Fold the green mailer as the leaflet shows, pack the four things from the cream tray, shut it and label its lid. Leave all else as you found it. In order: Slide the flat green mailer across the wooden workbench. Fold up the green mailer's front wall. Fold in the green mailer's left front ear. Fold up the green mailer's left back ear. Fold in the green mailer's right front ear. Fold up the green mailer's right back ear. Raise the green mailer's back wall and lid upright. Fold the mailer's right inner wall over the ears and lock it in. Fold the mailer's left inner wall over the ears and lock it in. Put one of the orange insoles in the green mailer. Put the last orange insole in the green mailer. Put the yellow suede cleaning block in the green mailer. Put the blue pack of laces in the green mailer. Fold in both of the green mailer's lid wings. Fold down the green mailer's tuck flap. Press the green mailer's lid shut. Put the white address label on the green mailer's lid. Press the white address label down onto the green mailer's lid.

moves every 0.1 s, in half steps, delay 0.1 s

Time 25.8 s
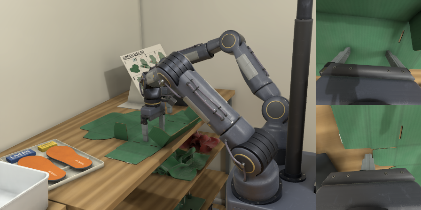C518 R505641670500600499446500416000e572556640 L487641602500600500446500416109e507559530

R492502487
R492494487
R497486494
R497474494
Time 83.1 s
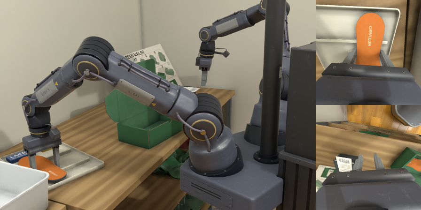C518 R545607671491599509478507403032e608521618 L398639530500600500426500433068e454540491

hold
L500494498
L500474498
L502448498
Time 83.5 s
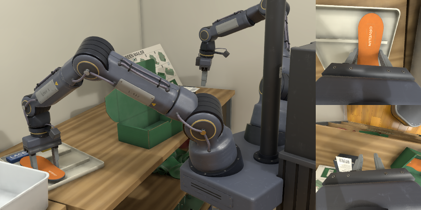C518 R545607671491599509478507403032e608521618 L398639530500600500426500433061e454540491

L502422500
L502412500
L502440500
hold
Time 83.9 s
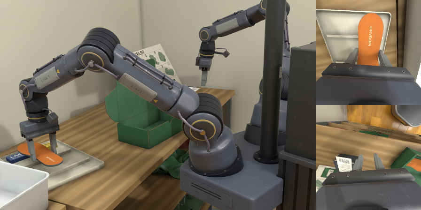C518 R545607671491599509478507403032e608521618 L398624529500600500426500433060e459534490

hold
hold
L502498498
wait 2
L502498498
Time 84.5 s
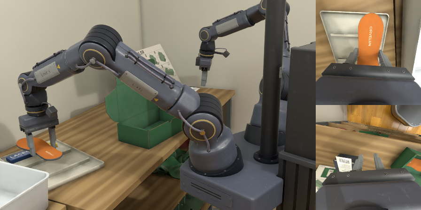C518 R545607671491599509478507403032e608521618 L398621529500600500426500433060e459533490

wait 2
L547492494500522500500
L592486492500546500500
L607482498500554500500e553450467
L608484511500554500500e550458475
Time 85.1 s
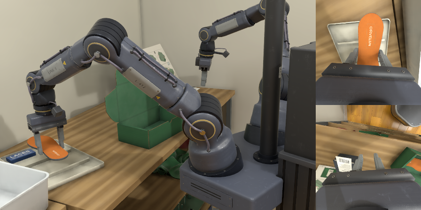C518 R545607671491599509478507403032e608521618 L408620529500600500416500446060e465527487

L604486520500554500500
L601486530500554498500
L600488538500554498500
L597490546500554500500
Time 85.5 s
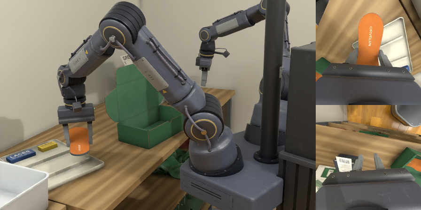C518 R545607671491599509478507403032e608521618 L430617533500600500401500485060e476518483

L592490553500554500500
L589492561500554498500
L584494566500554498500
L579494571500554498500
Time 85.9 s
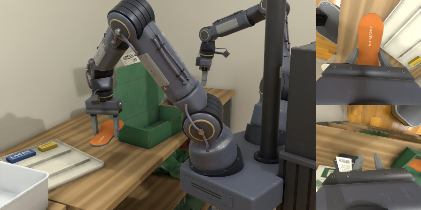C518 R545607671491599509478507403032e608521618 L451615545500600500403500526060e480515485

L574496577502554498500e467518538
L568498580502548500500e461524547
L563500585500532500500
L561500589500514500500
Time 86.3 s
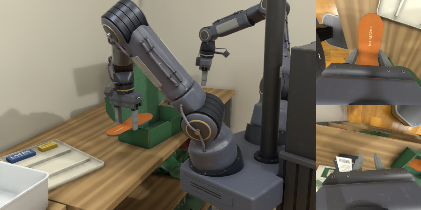C518 R545607671491599510478507403032e608521618 L467615561500600500421500561060e474518493

L552502590
L550504594
L544506595
L538508594
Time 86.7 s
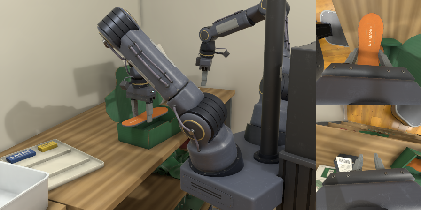C518 R545607671491599510478507403032e608521618 L479616582500600500425500566060e469524511

L532518591
L523532580
L512554546
L502572512e485540532
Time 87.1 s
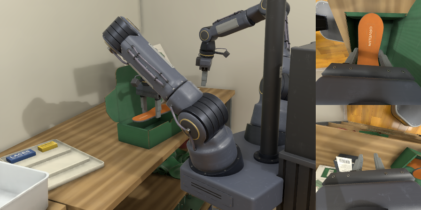C518 R545607671491599509478507403032e608521618 L486620602500600500425500566060e469532531

L498574498
L496562497
L498544498
L500530498
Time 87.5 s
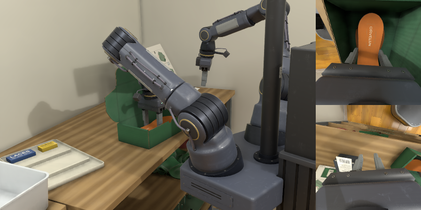C518 R545607671491599509478507403032e608521618 L486634604500600500425500566060e467539537

L500516498
hold
hold
hold
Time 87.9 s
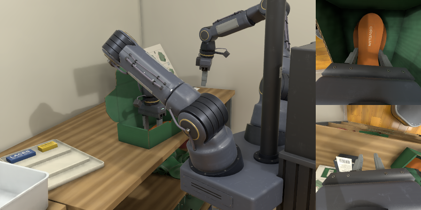C518 R545607671491599509478507403032e608521618 L486640604500600500425500566060e467541539

hold
hold
L499498496
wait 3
L500498498500500500517
L500490498
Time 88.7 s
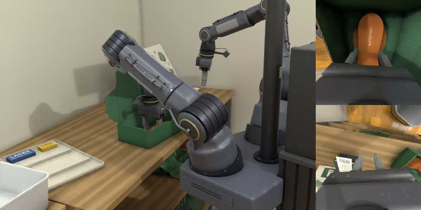C518 R545607671491599509478507403032e608521618 L486640603500600500425500566060e466541538

L503454496
L503416494
L502402488502494498500
L495410475504486499500
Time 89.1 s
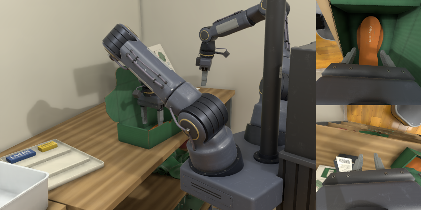C518 R545607671491599509478507403032e608521618 L486628603500600500424500566077e468536535

L479438447506468501500e504454428
L462468422510452501500
L445484414512444500500
L436490419512442500500
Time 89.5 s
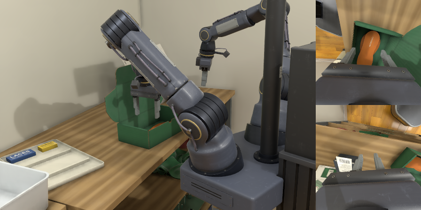C518 R545607671491599509478507403032e608521618 L480616590499600507410496542077e470525519

L427494425512440500500
L422498435510442499500
L413502442512442500500
L410504451512444502500
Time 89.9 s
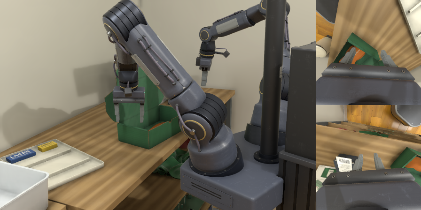C518 R545607671491599509478507403032e608521618 L463615575494599515400495498077e474518501

L404506461512442502500
L403510471512442502500
L400512478512442502500
L401514486512444502500e473520506
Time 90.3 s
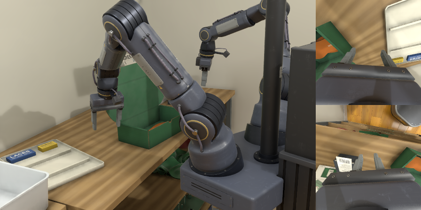C518 R545607671491599509478507403032e608521618 L442617568486597519411496455077e475517495

L400516494510454501500
L399516500508466501500
L402516507504482501500
L403516513
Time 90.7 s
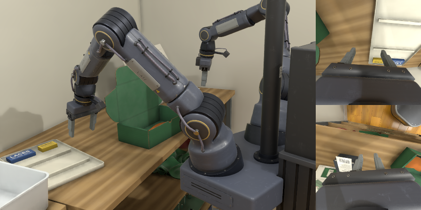C518 R545607671491599509478507403032e608521618 L422621567480596521428500430077e468523498

L401516519500500502500
L406514525
L413512529
L421510530
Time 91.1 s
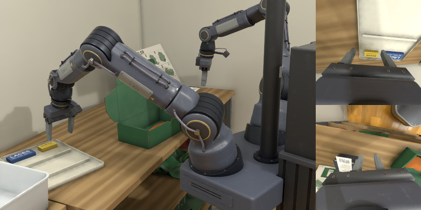C518 R545607671491599510478507403032e608521618 L398625572479596520430500429077e458535504

L442504526
L463500519
L483498510
hold
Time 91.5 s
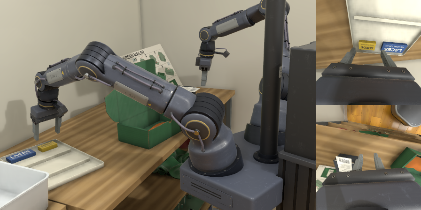C518 R545607671491599509478507403032e608521618 L386626577479596520430500429077e452546511

hold
hold
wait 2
L502498500
hold
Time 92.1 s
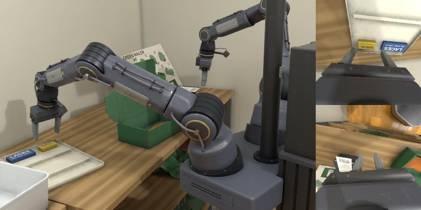C518 R545607671491599509478507403032e608521618 L386626577479596520430500429077e452546512

hold
hold
L499524506
L496550514
L496550514
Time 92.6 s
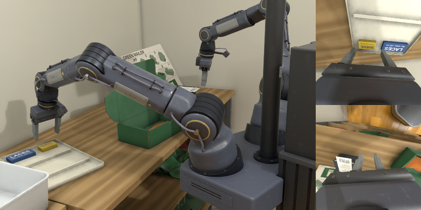C518 R545607671491599509478507403032e608521618 L386628578479596520430500429077e451547513

L497534510
L495526505
L497524504
L498512502
